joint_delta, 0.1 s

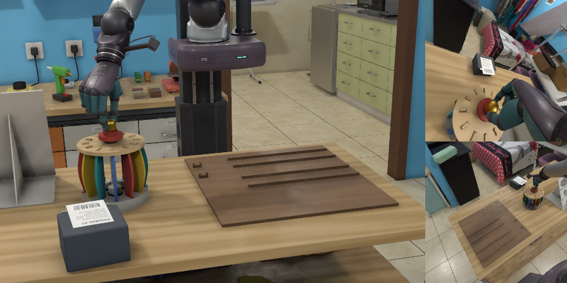R joints 36 50 3 77 4 16 -9, 620 -354 191, 0 0 -100, 87 -49 0, 11, tips 18 27 124, 16 63 125, 7 45 70, -10 41 62, -21 40 56. Torso joints 830. Base. Camera 1966 -395 561, -93 20 -30, 21 98 -3

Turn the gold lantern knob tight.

R499500499500500501501505t499495500i498505500m500500499r500500500l500500500 B500500500
